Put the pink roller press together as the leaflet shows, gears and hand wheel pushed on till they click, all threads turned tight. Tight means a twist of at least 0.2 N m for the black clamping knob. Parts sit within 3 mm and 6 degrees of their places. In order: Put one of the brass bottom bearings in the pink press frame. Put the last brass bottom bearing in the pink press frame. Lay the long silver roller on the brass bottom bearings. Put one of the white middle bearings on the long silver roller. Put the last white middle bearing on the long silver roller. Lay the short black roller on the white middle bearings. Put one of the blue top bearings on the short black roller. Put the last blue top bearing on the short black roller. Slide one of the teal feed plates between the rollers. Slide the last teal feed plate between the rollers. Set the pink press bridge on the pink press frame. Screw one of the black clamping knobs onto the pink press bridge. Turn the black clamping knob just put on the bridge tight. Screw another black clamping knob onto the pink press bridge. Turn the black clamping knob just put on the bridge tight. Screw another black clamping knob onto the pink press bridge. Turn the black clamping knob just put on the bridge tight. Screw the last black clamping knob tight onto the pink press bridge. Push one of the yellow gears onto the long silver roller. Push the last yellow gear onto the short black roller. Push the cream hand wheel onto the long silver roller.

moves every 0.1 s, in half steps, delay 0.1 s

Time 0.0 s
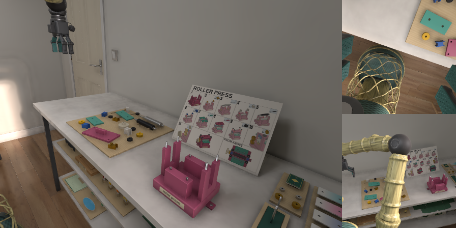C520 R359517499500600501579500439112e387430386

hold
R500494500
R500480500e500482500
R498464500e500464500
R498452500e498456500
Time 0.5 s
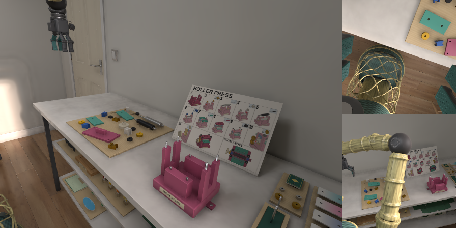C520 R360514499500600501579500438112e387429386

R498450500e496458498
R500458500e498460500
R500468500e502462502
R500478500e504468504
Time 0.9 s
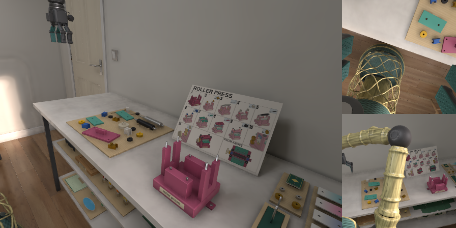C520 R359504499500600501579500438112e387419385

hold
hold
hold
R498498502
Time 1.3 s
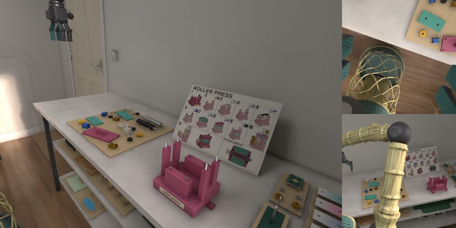C520 R360502499500600501579500438112e387415386

hold
B501500497
R500500500 B505500489
B511500476
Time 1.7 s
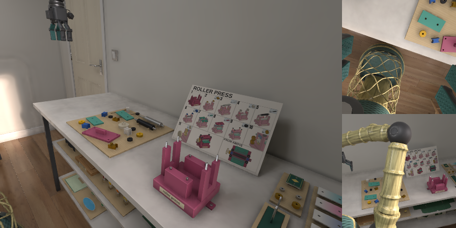C520 R361502498500600501578500437112e388415385

R504500498 B516499462
B521499450
B525499442
R502500500 B528498434
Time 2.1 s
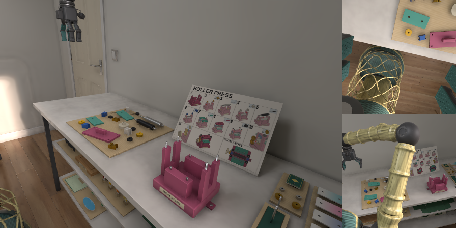C520 R379502490500600501570500428112e391415376

B531498428
B532498428
B531498428
B530498431
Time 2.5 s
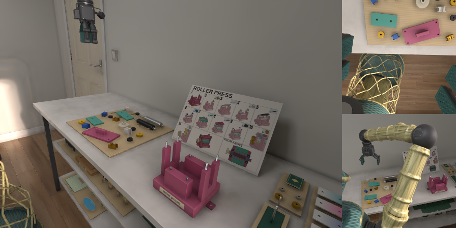C520 R413502468500600501550500413112e396415352

B527498438
B523499446
B519499457
R496498502 B514499468
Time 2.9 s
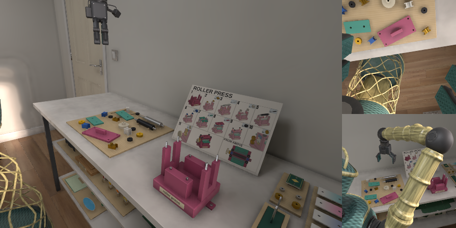C520 R430502450500600501536501407112e396415340

R496498504 B508499481
hold
hold
R500510498500496500460 B500500500
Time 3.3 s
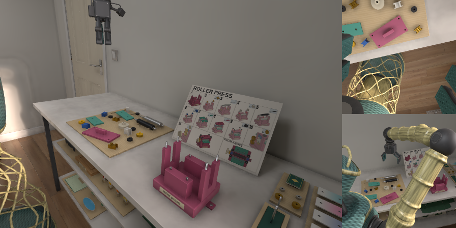C520 R434502444500600501532501405112e395415335

R502526494500492500460
R507548486500484500460
R509568483500476500460e535530484
R511590477500468500478e547542481
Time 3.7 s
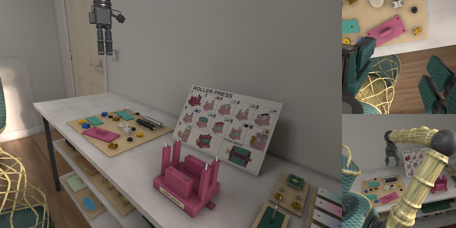C520 R435510442500600501540500408065e397417334

R514608471500462500500e553550481
R514616471500460500500e555554483
R514618471500460500500e553556487
R514618471500458500500e553558487
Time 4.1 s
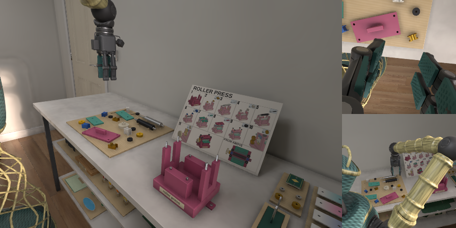C520 R439534436500600500565500424049e409428330

R514618469500458500500e551560489
R514618469500460500500e549560491
R514618469500460500500e549562493
R514614471500460498500e544562497
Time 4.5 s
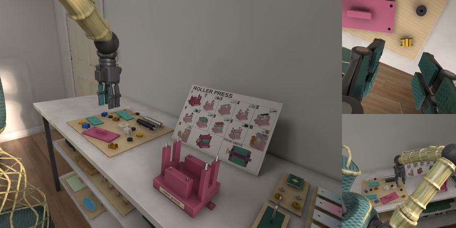C520 R442561429500600500586500448049e420441328

R514612473500462498500e542564499
R509598481500472500500
R505580486500482500500
R500556494
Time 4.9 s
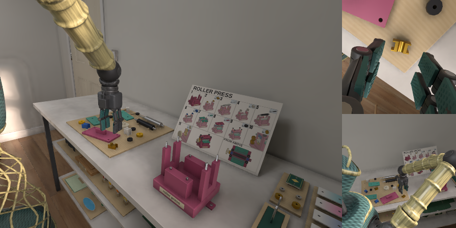C520 R445584424499600500596500471049e430455328

R498534498500498498500e512518507
R500514500e506512500
R500504500e502504500
Re500498500
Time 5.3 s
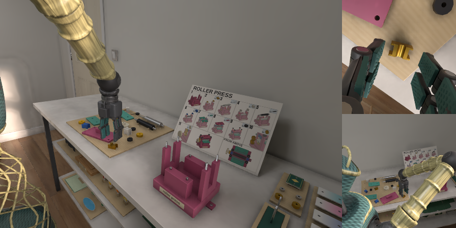C520 R445591423500600500596500473049e433459330

hold
hold
hold
R500500502500508500500
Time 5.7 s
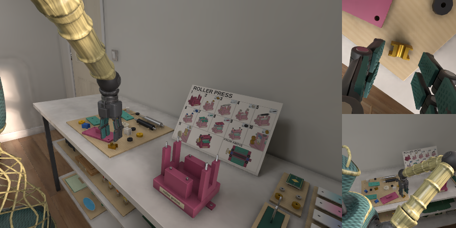C520 R445591424500600500596500473049e433459330

R500500502500522500500
R500500502500540500500
R500500502500556500500e495484516
R500500502500568500500
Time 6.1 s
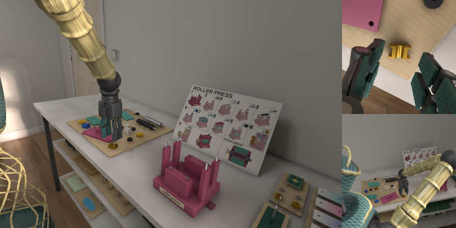C520 R445591424500600500588500452049e432457332

R500498502500574500500e493478524
R500498502498574500500
R500500502498576500500e490476529
R502500502500576500500
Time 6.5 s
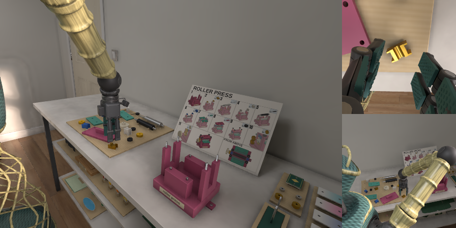C520 R445591424500600499542500409049e430451339

R502500502500574500500e488474529
R500498502500570500500
R500500504500564500500e488476531
R500500502498546500500
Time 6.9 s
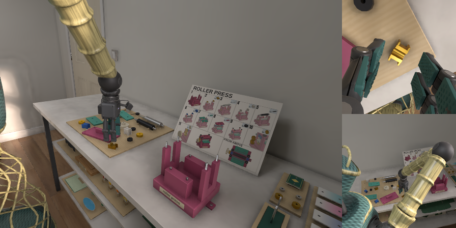C520 R445591425500600500489500401049e427445346

R500500500498528500500
Re498496504
R500500500500502500500
R500500500
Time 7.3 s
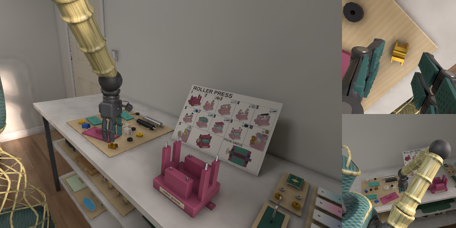C520 R446591425499600500477499403049e427444348

hold
R500502502500500500485
R500512500
R500524500
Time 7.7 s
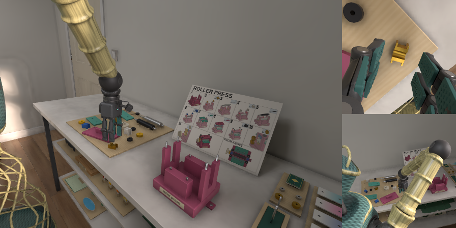C520 R446592425499600500477499403045e427444348

R500534500500500498500e513514519
R500540500e515518521
R498534500
R498524500
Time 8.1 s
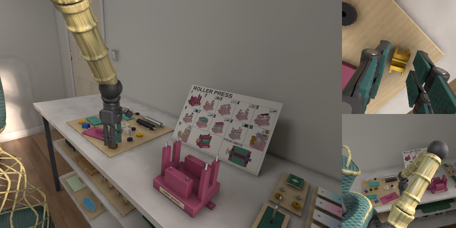C520 R446600425500600500477500403034e429447352

R500512502
hold
hold
R498498498502502500474
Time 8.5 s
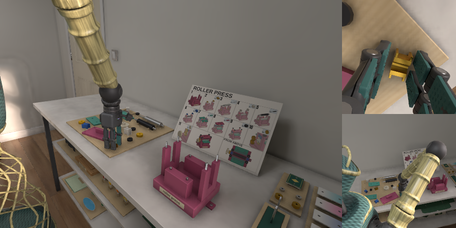C520 R446602425500600500477500403034e430449354

hold
R500500500500500500500
hold
R500500502
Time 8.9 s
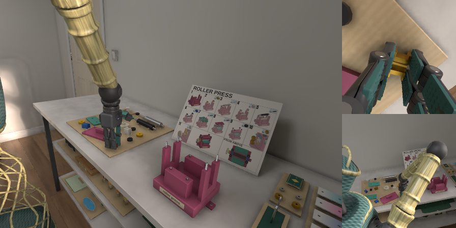C520 R446602425500600500476500403021e430449354

hold
hold
R500486500
R504468498500498500500
R515442491500492500500e483482451
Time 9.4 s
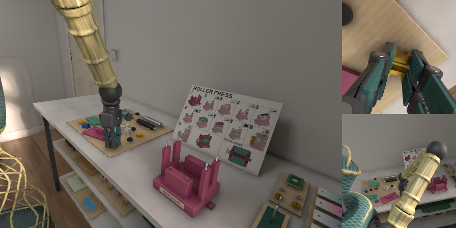C520 R446601425500600500476500403021e430448353

R529424482500486500500e480484427
R558416468500474500500e482496405
R579420455500462500500e486512397
R591422450500456500500e488520401
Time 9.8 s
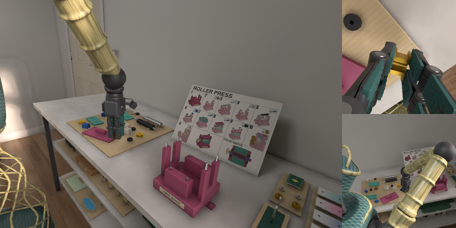C520 R453586420500600500488500401021e426445338

R594422446500456500500e487520413
R594422446498454500500e488522427
R596428444498454500500e492524441
R604444442500452498500e499532452
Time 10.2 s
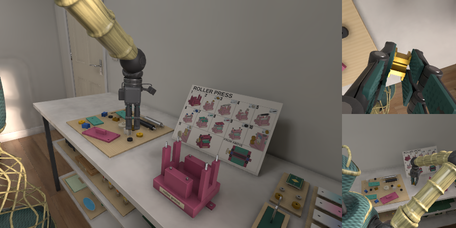C520 R476566407500600500527500404021e423451314

R608460439500448498500e508538462
R608480439498448500500e516544475
R604492442500450498500e519544485
R585502453500458498500e518538493
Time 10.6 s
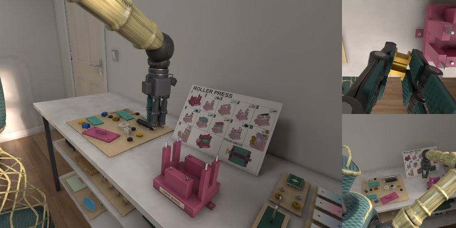C520 R497558395499600501557501418021e424458309

R562506466498470498500e516530499
R535516480498482498500e512520503
R516522493500492498500e508514502
R504514500
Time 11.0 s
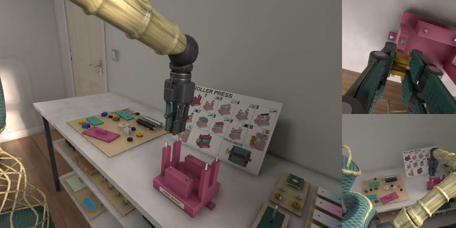C520 R511560386499600500575501434021e428466308

hold
R498500502
hold
hold
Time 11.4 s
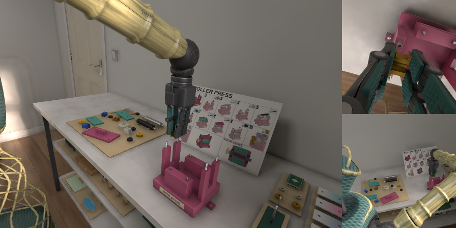C520 R512562386500600501576500435021e428466308

hold
R498498502
hold
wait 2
R494508500
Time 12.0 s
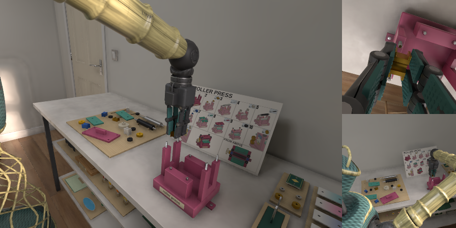C520 R512562386500600501576500435021e428466308

R488520497
R486526495500502498500
R488528495
R492522498
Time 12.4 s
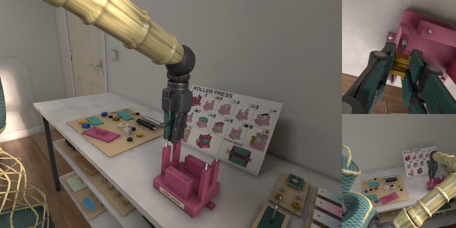C520 R509567385501600501575500434021e428467307

R496516500
R500510500
R500506502
R498504502
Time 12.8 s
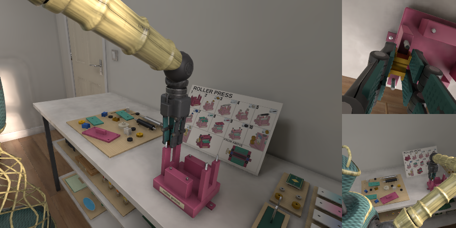C520 R509570385501600501575500434021e429468307

hold
hold
R498512502e506512500
R498528502e510518501
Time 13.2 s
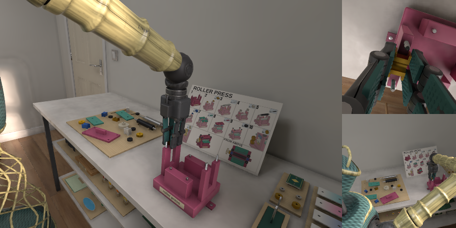C520 R509571385501600501575499434021e429468307

R500544502e512520505
R500552502e514522507
R498552502e514524507
R498546502e512520507
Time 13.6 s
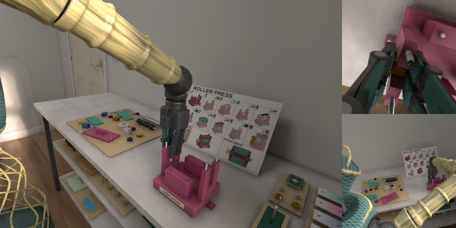C520 R509581385501600501575500434021e431473307

R498534502e510516507
R498522502e506512502
R498510502500500500500
R498502502500500500510
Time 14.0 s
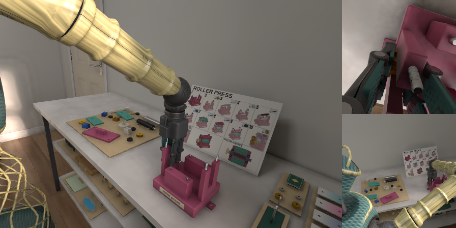C520 R509588385501600500575500434021e433476309

R498502502500500500509
hold
hold
hold
hold
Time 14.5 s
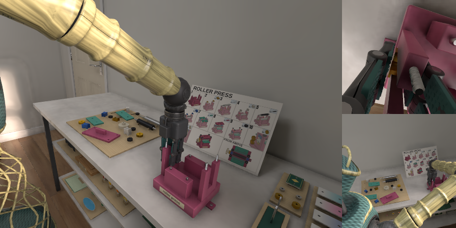C520 R509588385501600500575500434030e433476309

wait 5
R500498500
hold
hold
hold
R500486500
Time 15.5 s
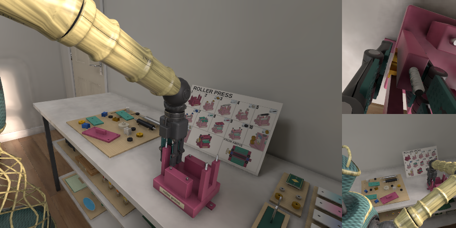C520 R509588385501600501575500434030e433476309

R500468500
R498440502
R498418502e481468489
R498402506500502500500e479464489
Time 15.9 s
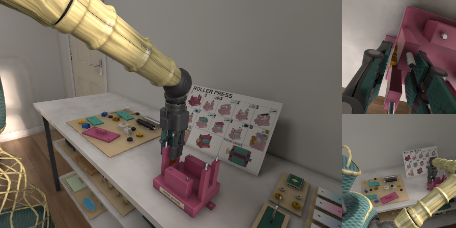C520 R509579385501600501575500434030e431473308

R491404511500504500519e480462495
R478428531500508502500e485462509
R463460554498516502500e494466526
R445484579498524500500e500466540
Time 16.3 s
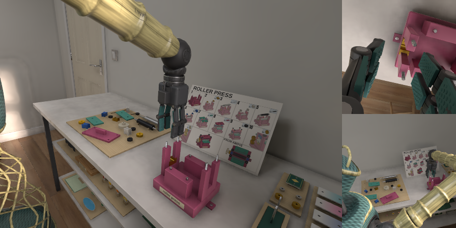C520 R504560391501600500570500429049e427463308

R430498596500528500500e503464552
R423504603500532500500e504464562
R423508603500532500500e506464570
R423518603500532502500e507468577
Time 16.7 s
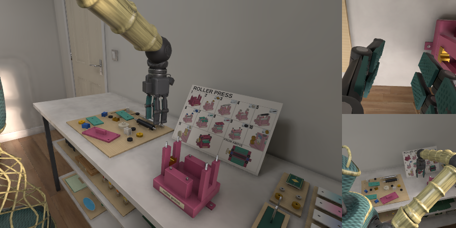C520 R490561410501600500554499416049e427456318

R423524603500532502500e507472583
R425526604500532500500e507476589
R425526604502532500500e504478592
R424526601502530500500e500478596
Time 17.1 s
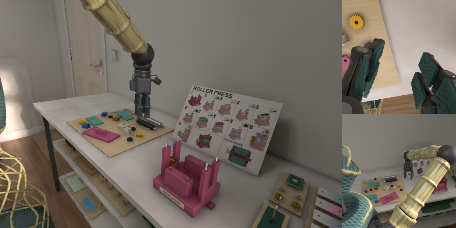C520 R474566433501600499532499405049e429449337

R426526602500530500500e498482602
R426526602500532500500e493484608
R426528602502532500500e489486610
R424526601502532500500e483490611
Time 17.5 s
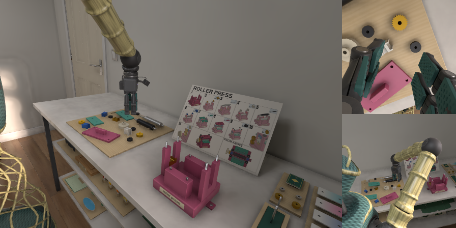C520 R455573459501600499505499400049e427444367

R424526601502532500500e479494613
R425526604502530500500e475498613
R428526602502530500500e469500612
R428526598500530500500e465504610
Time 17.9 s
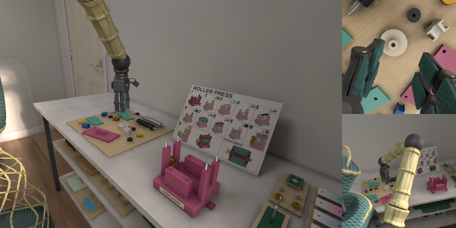C520 R438579481501600499481499402049e421443393

R432526594500528500500e466508602
R445534575502522500500
R463542550502516500500
R480540525502510500500
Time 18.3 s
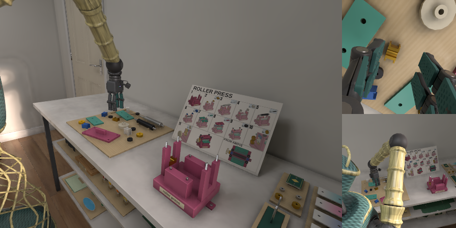C520 R427585497501600499465499406049e415445409

R495532510
R500516500
hold
hold
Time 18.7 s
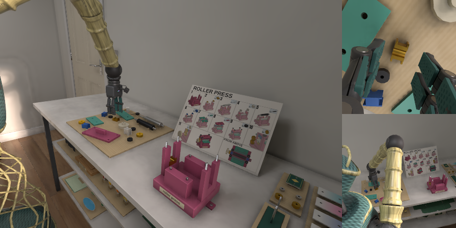C520 R425591499500600499462500407049e414448416

R500500500
hold
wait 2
R502500500
hold
